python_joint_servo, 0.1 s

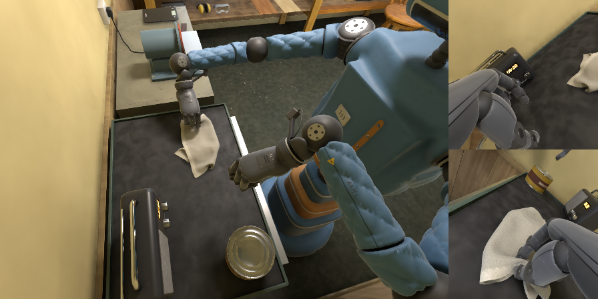R joints 70 32 -54 52 102 -85 -77, 595 -232 19, 0 11 -99, 0 99 11, 0, tips 15 38 124, 24 56 125, 6 44 67, -13 41 59. L joints 93 33 -78 117 54 -94 78, 510 95 165, 7 -1 -100, -100 2 -8, 28, tips 17 -16 123, 26 -77 125, 6 -44 75, -13 -41 67. Torso joints 406. Camera 644 303 670, -17 -51 -84, -97 25 4
right.servo_j([1.222, 0.552, -0.941, 0.913, 1.789, -1.481, -1.347])
right.gripper.move(0.000)
right.move_thumb(0.015, 0.038, 0.124)
right.move_index(0.024, 0.056, 0.125)
right.move_middle(0.006, 0.044, 0.067)
right.move_ring(-0.013, 0.041, 0.059)
left.servo_j([1.623, 0.578, -1.354, 2.043, 0.941, -1.633, 1.364])
left.gripper.move(0.028)
left.move_thumb(0.017, -0.016, 0.123)
left.move_index(0.026, -0.077, 0.125)
left.move_middle(0.006, -0.044, 0.075)
left.move_ring(-0.013, -0.041, 0.067)
torso.move(0.406)

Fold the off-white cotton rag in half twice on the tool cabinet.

right.servo_j([1.221, 0.553, -0.943, 0.914, 1.784, -1.481, -1.347])
right.move_thumb(0.018, 0.054, 0.119)
right.move_index(0.023, 0.041, 0.119)
right.move_middle(0.006, 0.044, 0.065)
right.move_ring(-0.013, 0.042, 0.057)
left.servo_j([1.623, 0.577, -1.354, 2.042, 0.941, -1.633, 1.363])
